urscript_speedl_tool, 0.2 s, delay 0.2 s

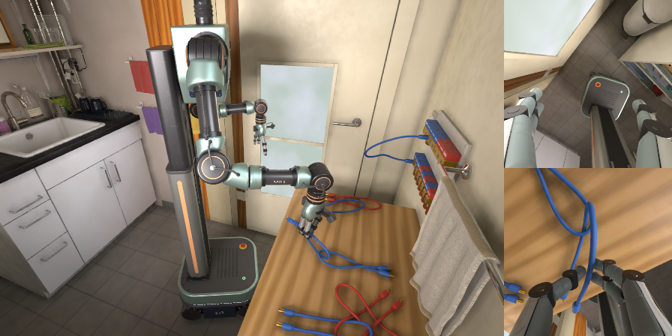R 191 651 655, -2 100 3, -76 0 -65, 5, tips 0 -12 146, 12 11 147, -12 10 147. L 40 630 1303, 0 100 0, 30 0 -96, 126, tips 0 75 145, 12 -74 147, -12 -74 147. Base. Camera 1523, -1 51 86, 100 2 0

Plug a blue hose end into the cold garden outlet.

speedl(in_tool([0.014, 0.043, 0.117, 0.00, 0.00, 0.00]), a=5) # right
rq_move(245) # right
set_thumb([0.000, 0.000, 0.000]) # right
set_index([0.000, 0.000, 0.000]) # right
set_middle([0.000, 0.000, 0.000]) # right
speedl(in_tool([-0.002, 0.001, -0.001, 0.00, 0.00, 0.00]), a=5) # left
rq_move(0) # left
set_thumb([0.000, 0.000, 0.000]) # left
set_index([0.000, 0.000, 0.000]) # left
set_middle([0.000, 0.000, 0.000]) # left
set_base([0.000, 0.000, 0.00])
